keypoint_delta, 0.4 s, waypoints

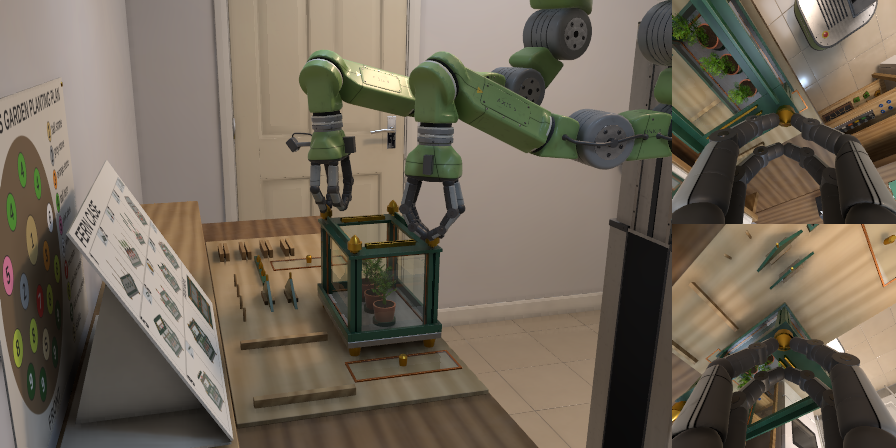R -6 320 1272, 8 100 -3, 37 0 93, 11, tips 18 -13 145, 18 14 146, -18 6 143, -18 -6 143. L 158 320 1081, -3 100 -7, 93 0 -36, 11, tips 19 14 146, 18 -13 146, -18 -6 143, -18 6 143. Base. Camera 550, 0 27 96, 100 1 0

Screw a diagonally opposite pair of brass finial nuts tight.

R495503495481500510497500463t500514494i500478490m500487494r500512494 L496504505466499504510499521t500485494i500519491m500510495r500490495 B500500500
